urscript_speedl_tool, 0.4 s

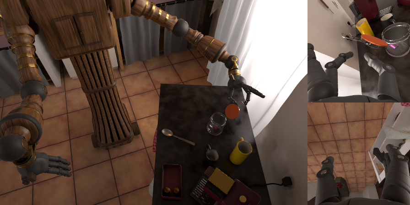R -408 756 250, 0 100 0, 95 0 32, 126, tips 0 -75 145, 23 74 147, 0 74 147, -23 74 147. L 430 833 634, 8 34 -94, -76 63 17, 27, tips 0 23 145, 23 -102 129, 0 -22 147, -23 -102 129. Camera 1870, -1 79 61, 100 2 0

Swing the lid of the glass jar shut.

speedl(in_tool([0.000, 0.000, 0.000, 0.00, 0.00, 0.00]), a=5) # right
rq_move(0) # right
set_thumb([0.000, 0.000, 0.000]) # right
set_index([0.000, 0.000, 0.000]) # right
set_middle([0.000, 0.000, 0.000]) # right
set_ring([0.000, 0.000, 0.000]) # right
speedl(in_tool([0.010, -0.006, 0.022, 0.18, 0.27, 0.20]), a=5) # left
rq_move(200) # left
set_thumb([0.000, 0.000, 0.000]) # left
set_index([0.000, 0.000, 0.000]) # left
set_middle([0.000, 0.000, 0.000]) # left
set_ring([0.000, 0.000, 0.000]) # left
